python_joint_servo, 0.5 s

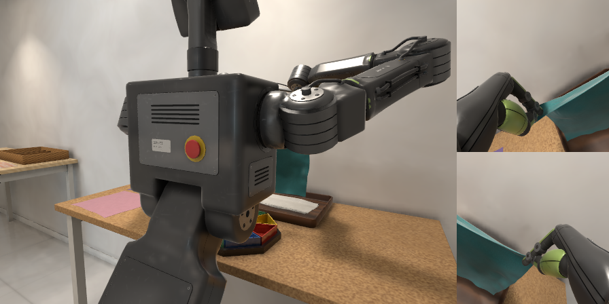R joints 117 36 -99 118 -118 76 -93, 503 -77 319, 24 6 -97, 97 2 24, 0, tips 13 58 120, 23 44 124, 6 65 123, -10 43 56, -22 42 51. L joints 69 32 -40 119 40 -106 54, 513 135 318, 24 -7 -97, -97 0 -24, 0, tips 13 -44 120, 22 -42 123, 7 -53 122, -10 -43 56, -22 -41 51. Torso joints 415. Base. Camera -445 -352 386, 84 52 -14, 53 -85 1
right.servo_j([2.047, 0.625, -1.727, 2.053, -2.056, 1.334, -1.621])
right.gripper.move(0.000)
right.move_thumb(0.013, 0.058, 0.120)
right.move_index(0.023, 0.044, 0.124)
right.move_middle(0.006, 0.065, 0.123)
right.move_ring(-0.010, 0.043, 0.056)
right.move_little(-0.022, 0.042, 0.051)
left.servo_j([1.202, 0.557, -0.703, 2.075, 0.701, -1.842, 0.939])
left.gripper.move(0.000)
left.move_thumb(0.013, -0.044, 0.120)
left.move_index(0.022, -0.042, 0.123)
left.move_middle(0.007, -0.053, 0.122)
left.move_ring(-0.010, -0.043, 0.056)
left.move_little(-0.022, -0.041, 0.051)
torso.move(0.415)
base.move(0.000, 0.000, 0.000)

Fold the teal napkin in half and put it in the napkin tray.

right.servo_j([2.025, 0.635, -1.740, 2.098, -2.085, 1.340, -1.583])
right.move_thumb(0.020, 0.079, 0.106)
right.move_index(0.017, 0.030, 0.116)
right.move_middle(0.005, 0.055, 0.119)
left.servo_j([1.152, 0.569, -0.716, 2.112, 0.677, -1.829, 0.960])
left.move_thumb(0.019, -0.063, 0.110)
left.move_index(0.018, -0.032, 0.117)
left.move_middle(0.005, -0.043, 0.117)
left.move_ring(-0.010, -0.042, 0.056)
left.move_little(-0.021, -0.041, 0.051)
